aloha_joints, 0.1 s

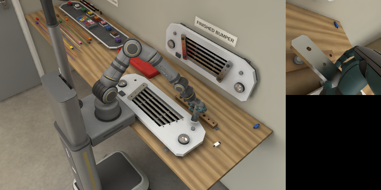R joints -4 35 -45 109 38 13 -6, 449 -299 84, 0 1 -100, 55 -84 -1, 20, tips 14 17 91, 14 60 91, 6 38 52. Torso joints 572. Base. Camera -377 -865 1162, 44 56 -70, 78 -62 0
[-0.069, 0.615, -0.792, 1.905, 0.668, 0.227, -0.111, 0.25, 0.014, 0.017, 0.091, 0.014, 0.060, 0.091, 0.006, 0.038, 0.052, 0.572, 0.000, 0.000, 0.000]

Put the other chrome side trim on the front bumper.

[-0.498, 0.757, -1.220, 2.107, 0.672, 0.331, 0.325, 0.06, 0.015, 0.025, 0.088, 0.015, 0.050, 0.088, 0.006, 0.038, 0.052, 0.572, 0.000, 0.000, 0.000]
